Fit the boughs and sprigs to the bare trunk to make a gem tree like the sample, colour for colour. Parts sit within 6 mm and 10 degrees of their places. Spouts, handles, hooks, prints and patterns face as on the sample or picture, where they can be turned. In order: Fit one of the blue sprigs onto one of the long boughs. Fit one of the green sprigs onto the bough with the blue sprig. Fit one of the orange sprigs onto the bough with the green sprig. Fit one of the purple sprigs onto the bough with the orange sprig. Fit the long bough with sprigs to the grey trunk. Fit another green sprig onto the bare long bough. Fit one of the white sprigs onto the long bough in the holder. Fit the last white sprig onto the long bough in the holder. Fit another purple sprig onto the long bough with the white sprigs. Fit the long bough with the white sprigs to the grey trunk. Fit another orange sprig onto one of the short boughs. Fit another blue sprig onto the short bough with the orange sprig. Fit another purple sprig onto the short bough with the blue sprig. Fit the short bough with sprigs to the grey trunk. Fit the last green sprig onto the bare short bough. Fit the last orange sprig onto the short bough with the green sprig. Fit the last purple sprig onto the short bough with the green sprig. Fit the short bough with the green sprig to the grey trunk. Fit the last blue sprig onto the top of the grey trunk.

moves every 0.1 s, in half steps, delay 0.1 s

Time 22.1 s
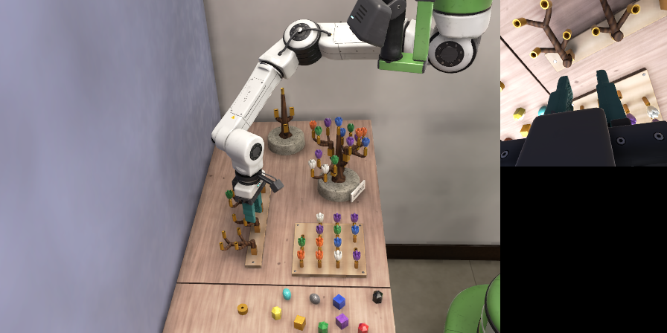C536 R488754528500600500549500587032e524653589

R582530430500532500500
R585530439500530500500
R584526447500528500500
R568520461498524500500
R550516476500518500500
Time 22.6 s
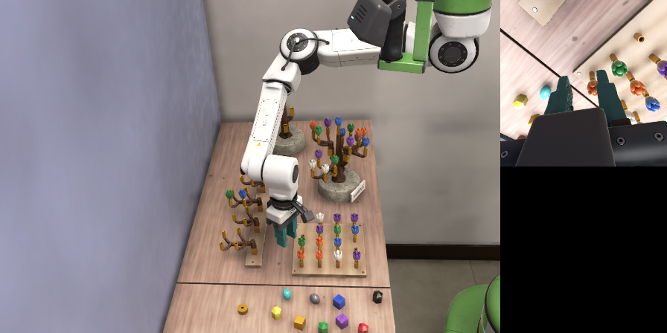C536 R507760514500600500568500573032e522655580

R526508489
R509502495
hold
hold
R500524500
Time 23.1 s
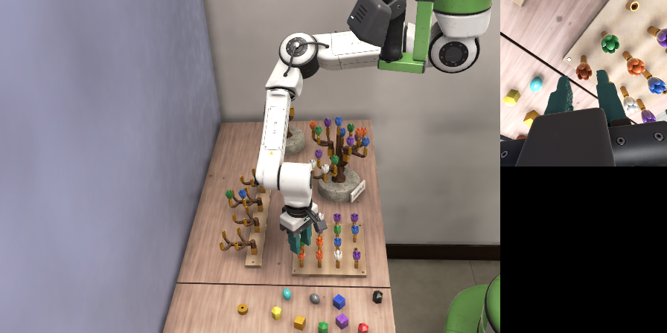C536 R512762512500600501572500569032e521656578

R500548500
R502548500
R500530502498500500500
R500514502
hold
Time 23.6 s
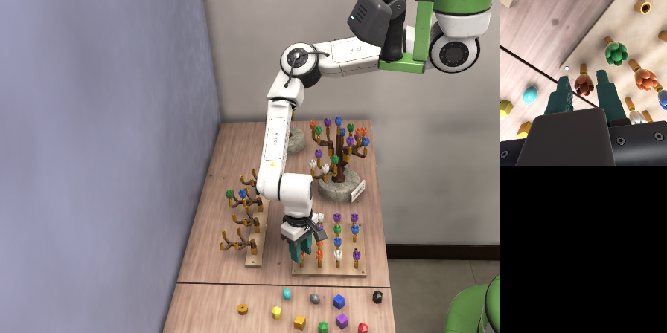C536 R512771512500600500572500569032e522662577

hold
R500500500500500500468
hold
hold
hold
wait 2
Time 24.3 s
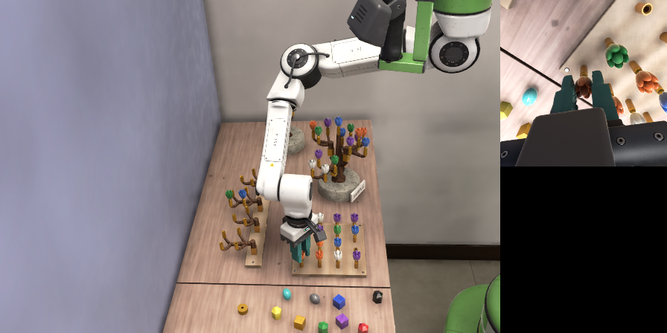C536 R512771512500600500572500569020e522663577

R500494500
R500472500
R500446502
R498424516500496500500
R493418533500490498500
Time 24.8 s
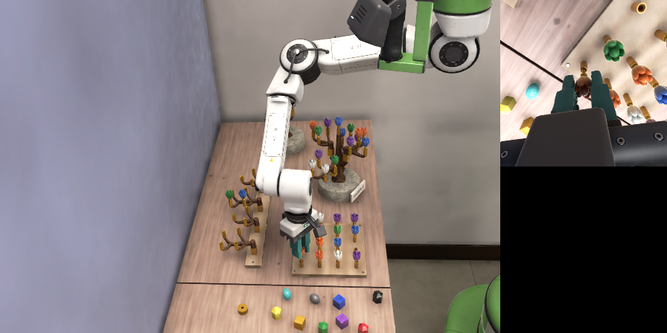C536 R512764512500600500572500569020e522655580

R486424561500486498500
R477438582500482498500
R467452594500482498500
R460462600500482498500
R452470600500482500500
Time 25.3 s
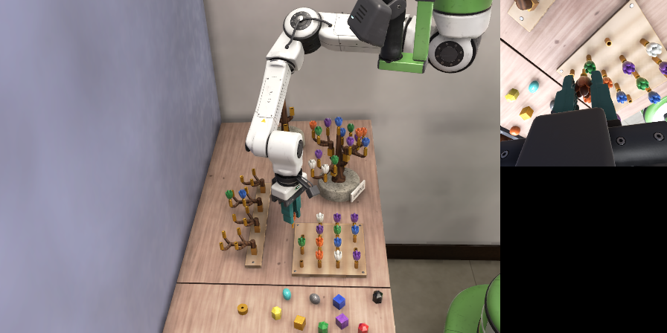C536 R506747531501600500562499579020e528643600

R448474598500482500500
R441480595500484498500
R437484594500484498500
R431490592500482500500
R428494587500482500500
